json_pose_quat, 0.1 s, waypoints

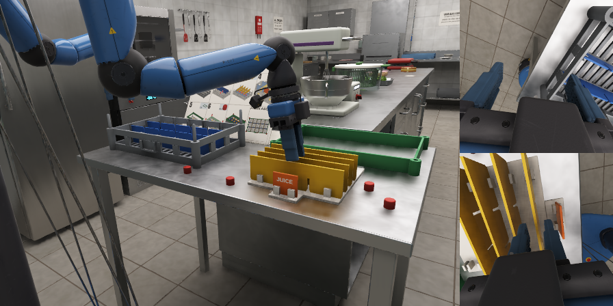R 260 -543 96, -6 -20 -98, -97 25 1, 24. L 600 199 172, 0 0 -100, 0 -100 0, 94. Base. Camera -433 -648 327, 89 34 -31, 34 -94 -5
{"right": {"position": [0.260, -0.543, 0.096], "rotation": [0.083, 0.608, -0.788, 0.061], "gripper": 0.024}, "left": {"position": [0.600, 0.199, 0.172], "rotation": [0.000, 1.000, 0.000, 0.000], "gripper": 0.094}, "base": [0.000, 0.000, 0.000]}

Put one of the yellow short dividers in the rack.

{"right": {"position": [0.260, -0.543, 0.095], "rotation": [0.084, 0.608, -0.787, 0.060]}, "left": {"position": [0.600, 0.199, 0.171]}}
